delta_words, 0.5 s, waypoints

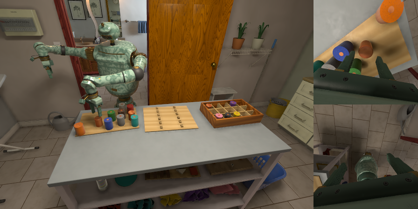R -879 460 1176, 0 100 1, -50 -1 87, 110. L -378 562 776, 1 100 0, -83 1 55, 58. Base. Camera 1492, 1 53 85, 100 -2 0

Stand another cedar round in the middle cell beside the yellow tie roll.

R right 0 L down 39 tipleft 1 B500500500
